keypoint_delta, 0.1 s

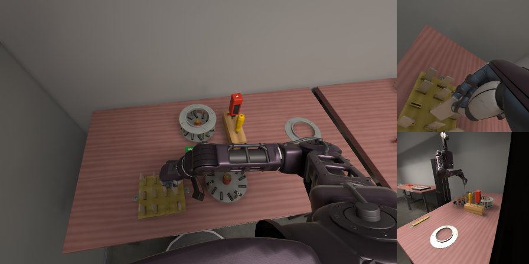R -82 578 182, -1 100 -4, -99 0 13, 0, tips 13 34 104, 20 46 105, 5 45 105, -8 33 49, -18 33 45. Base. Head -14 56. Camera 797, 0 83 55, 100 0 0

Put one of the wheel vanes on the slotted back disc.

R527500518495500490497500497t501513495i499493497m500493497r500501499l500501498 B500500500
